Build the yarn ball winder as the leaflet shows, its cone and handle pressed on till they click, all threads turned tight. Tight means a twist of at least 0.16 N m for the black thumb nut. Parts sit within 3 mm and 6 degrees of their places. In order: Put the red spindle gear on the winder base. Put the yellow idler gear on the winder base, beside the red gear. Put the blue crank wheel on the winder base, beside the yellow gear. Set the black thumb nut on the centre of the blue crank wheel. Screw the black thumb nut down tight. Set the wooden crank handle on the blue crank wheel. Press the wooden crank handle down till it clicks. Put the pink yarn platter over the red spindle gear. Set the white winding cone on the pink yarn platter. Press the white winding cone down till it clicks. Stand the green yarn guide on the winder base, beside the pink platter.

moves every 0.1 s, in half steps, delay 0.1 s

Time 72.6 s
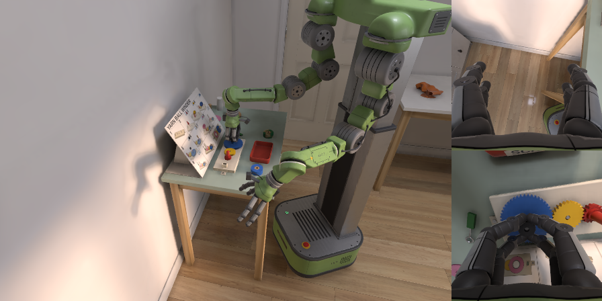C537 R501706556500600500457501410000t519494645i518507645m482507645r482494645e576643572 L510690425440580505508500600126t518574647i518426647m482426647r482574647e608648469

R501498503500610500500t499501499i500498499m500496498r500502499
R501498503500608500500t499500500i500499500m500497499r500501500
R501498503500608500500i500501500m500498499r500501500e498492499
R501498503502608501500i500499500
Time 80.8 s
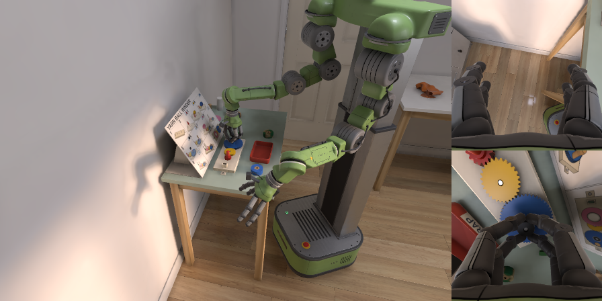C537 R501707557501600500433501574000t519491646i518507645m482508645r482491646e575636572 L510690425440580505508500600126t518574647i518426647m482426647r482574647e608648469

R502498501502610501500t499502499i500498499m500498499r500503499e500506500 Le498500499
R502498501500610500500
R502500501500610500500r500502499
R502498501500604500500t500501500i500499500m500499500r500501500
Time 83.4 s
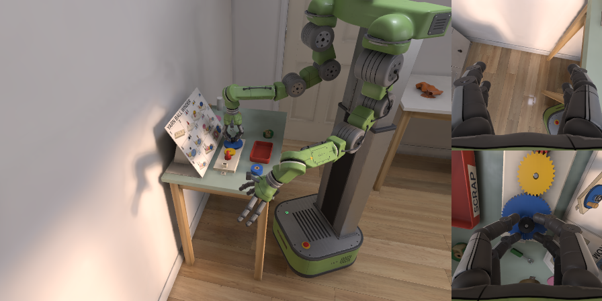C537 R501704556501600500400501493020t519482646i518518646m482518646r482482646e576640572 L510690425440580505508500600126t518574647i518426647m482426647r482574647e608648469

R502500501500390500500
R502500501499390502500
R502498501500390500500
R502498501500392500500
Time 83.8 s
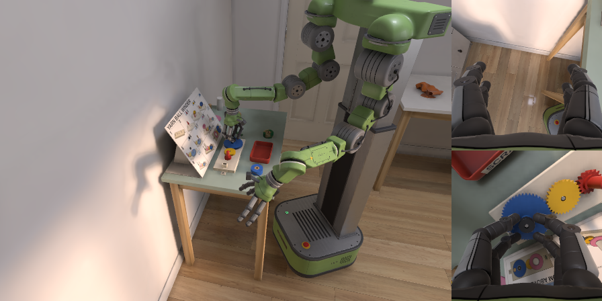C537 R501704556500600500436500423020t519482646i518518646m482518646r482482646e576642572 L510690425441580505508500600126t518574647i518426647m482426647r482574647e608648469

R500498500500392500500
R501500503500390500500
R502500501498390499500
R502500501498392499500
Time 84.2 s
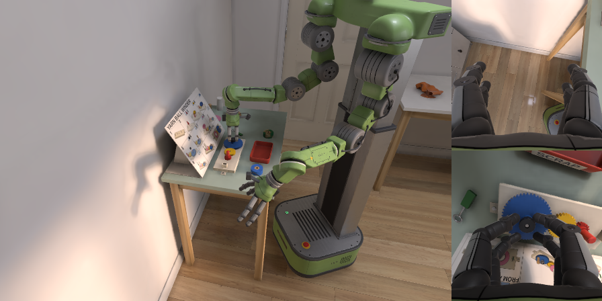C537 R501704556500600500511500401020t519482646i518518646m482518646r482482646e576645572 L510690425440580505508500600126t518574647i518426647m482426647r482574647e608648469

R502498501500392500500
R502498501500390500500
R502498501500390500500
R502500501500390500500
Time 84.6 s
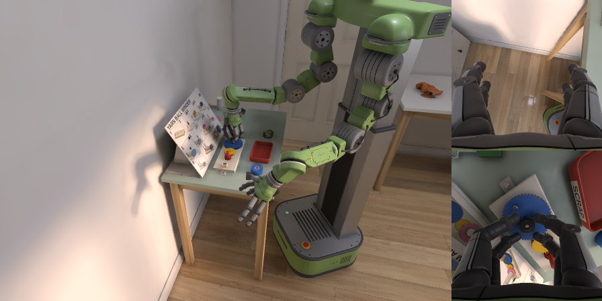C537 R501704556501600500579499438020t519482646i518518646m482518646r482482646e576648572 L510690425440580505508500600126t518574647i518426647m482426647r482574647e608648469

R502500501497390501500
R502498501497392501500
R501498503500398500500
R501498503500436500500
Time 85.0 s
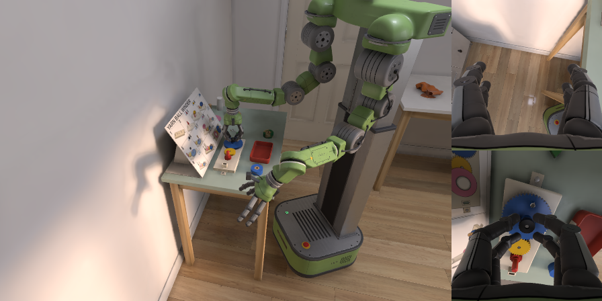C537 R501704556500600500599500514020t519482646i518518646m482518646r482482646e576650572 L510690425441580505508500600126t518574647i518426647m482426647r482574647e608648469

R502500501500476500500
hold
hold
R502508501t500503500i500498500m500498500r500502500
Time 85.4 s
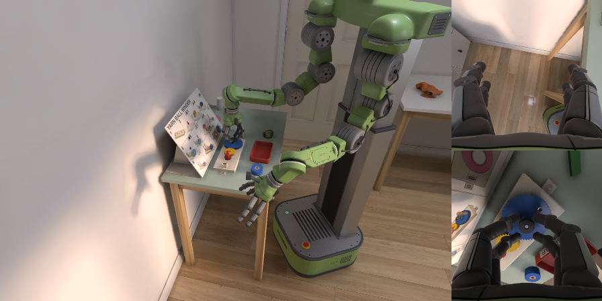C537 R501704556501600500591499542020t519482646i518518646m482518646r482482646e575651572 L510690425441580505508500600126t518574647i518426647m482426647r482574647e608648469

R502516501t500505500i500496500m500495500r500504500
R501512503
Rt500505500i500496500m500495500r500504500
Ri500496500m500495500r500504500
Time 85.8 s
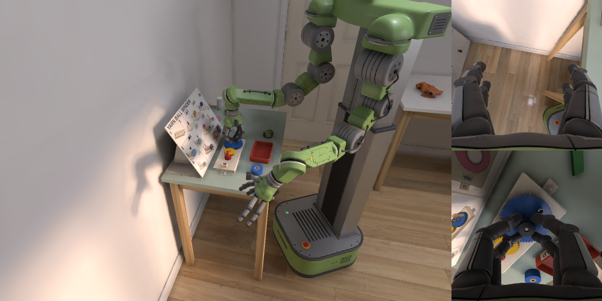C537 R501707557501600500591499541012t519486646i518515646m482515647r482485646e576652572 L510690425440580505508500600126t518574647i518426647m482426647r482574647e608648469

R502500501500506500500i500496500m500500499r500504500
R502500501500542500500t500502499i500497499m500495498r500504499
R500498500500582500500t500508496i500489495m500486494r500512495
R502498501500600500500t500513494i500483491m500479491r500518491
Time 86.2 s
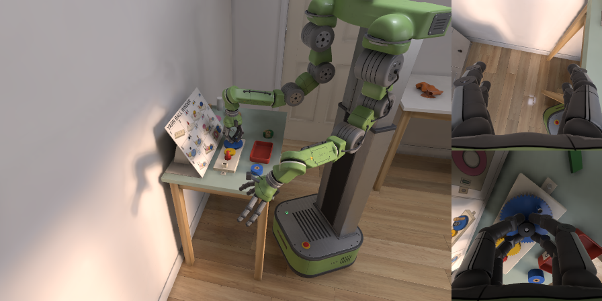C537 R501707556501600500595499530005t519490646i518511646m482513646r482488646e576652572 L510690425440580505508500600126t518574647i518426647m482426647r482574647e608648469

R501498503502604501500t500513494i500482491m500480491r500518491
R501498503502604501500t500513494i500482491m500481490r500518491
R501496503502604501500
R501496503500606500500t499510495i500485493m500484492r500514493
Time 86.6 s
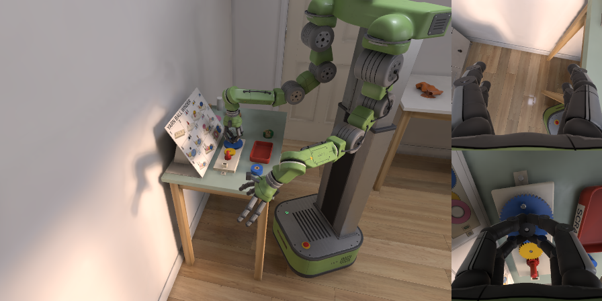C537 R501707556501600500590499457000t519494644i518507644m482506644r482494644e576649572 L510690425441580505508500600126t518574647i518426647m482426647r482574647e608648469

R501498503500606500500t499508496i500487494m500487494r500511495
R501496503500604500500t499506498i500490496m500490496r500508497
R501496503502604501500t499505498i500491497m500491497r500506497
R501498503502604501500t499504498i500493497m500492497r500505497
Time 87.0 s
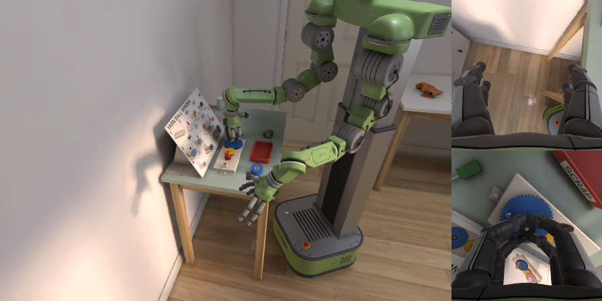C537 R501707556501600500535500406000t519494645i518507644m482506645r482494644e576646572 L510690425440580505508500600126t518574647i518426647m482426647r482574647e608648469

R502498501500604500500t499502499i500495498m500494498r500503499
R501498503500604500500t500501500i500497499m500496499r500501500
R501498503500606500500t499500500i500498500m500498499r500501500
R501498503502606501500i500499500m500499500r500499500e500492500
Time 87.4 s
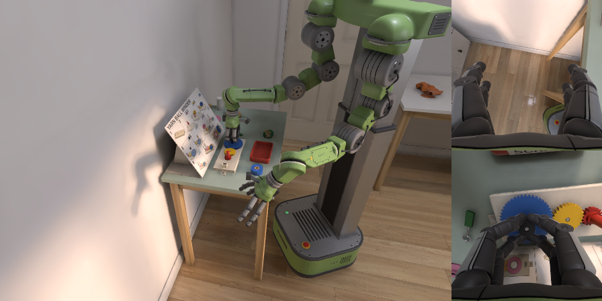C537 R501707556501600500461500408000t519493646i518507645m482507645r482493645e576643572 L510690425440580505508500600126t518574647i518426647m482426647r482574647e608648469

R501500503500604500500t499500500i500499500
R501500503500604500500t500499500i500501500m500499500r500499500
R501500503500606500500
R501500503502606501500m500501500r500499501
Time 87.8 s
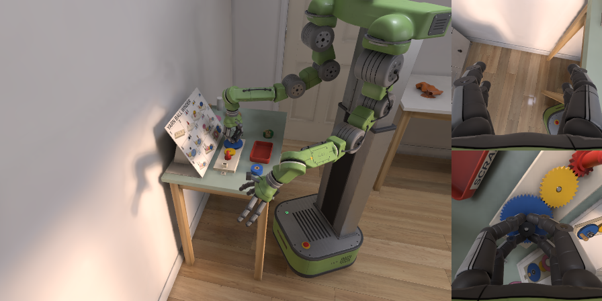C537 R501707556501600500408501461000t519492646i518508646m482508646r482492645e576641572 L510690425440580505508500600126t518574647i518426647m482426647r482574647e608648469

R501500503502604501500
R502500501500604500500
R502500501500598500500m500499500
R501500503500562500500
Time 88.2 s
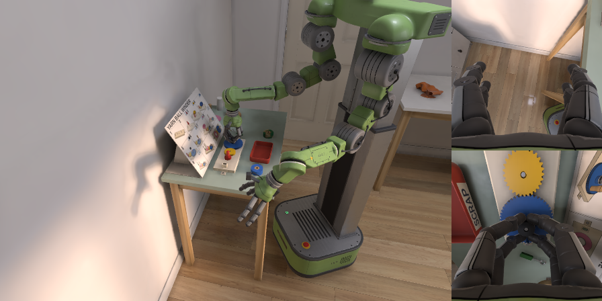C537 R501707556501600500407501536000t519492646i518508645m482508646r482492646e576637572 L510690425440580505508500600126t518574647i518426647m482426647r482574647e608648469

R502500501500524500500m500499500
Rt499502500r500499500
hold
R502498501499506502500
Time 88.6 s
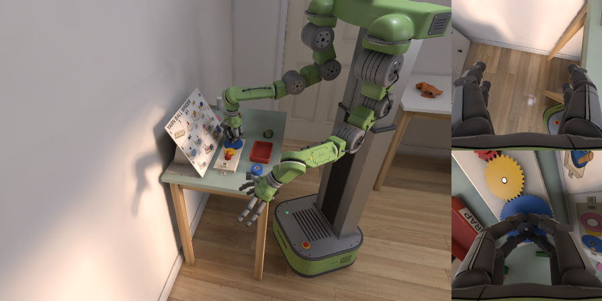C537 R501707556501600500420501560000t519491646i518507645m482508646r482492646e575636572 L510690425440580505508500600126t518574647i518426647m482426647r482574647e608648469

R501498503499546502500r500498501
R501500503500580500500i500502501m500499500e498500499
R502500501500562500500r500497501
R502498501500526500500i500504501r500496501
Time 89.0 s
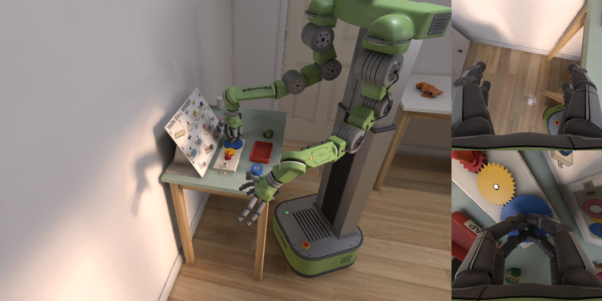C537 R501707556500600500435500576000t519491647i518506645m482509646r482493645e576636572 L510690425440580505508500600126t518574647i518426647m482426647r482574647e608648469

hold
hold
R501498503500524500500i500504502
R501498503500544500500m500499499
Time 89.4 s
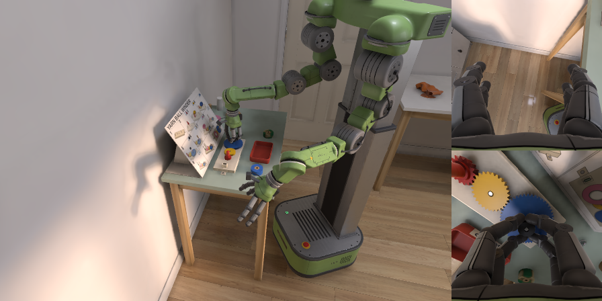C537 R501707556501600500450500587000t518490647i518506645m482510647r482494645e576636572 L510690425441580505508500600126t518574647i518426647m482426647r482574647e608648469

R502498501500534500500
R502498501500514500500
hold
hold
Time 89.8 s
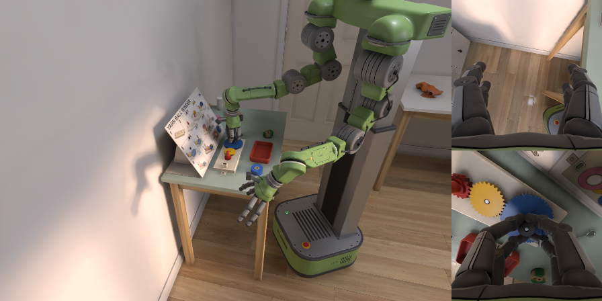C537 R501707556501600500468500595000t518490647i518505645m482511647r482495644e576635572 L510690425441580505508500600126t518574647i518426647m482426647r482574647e608648469

R501498503500526500500
R501498503500546500500
R501498503502536501500
hold
